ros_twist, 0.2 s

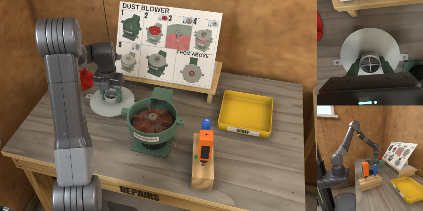R 565 119 69, 0 0 -100, 1 -100 0, 58. Base. Camera -324 -365 997, 68 22 -70, 28 -96 -3

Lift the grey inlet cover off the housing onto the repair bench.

twist: {linear: {x: 0.000, y: 0.007, z: -0.136}, angular: {x: 0.00, y: 0.00, z: 0.00}}
gripper: {position: 0.048}
cmd_vel: {linear: {x: 0.000, y: 0.000}, angular: {z: 0.00}}
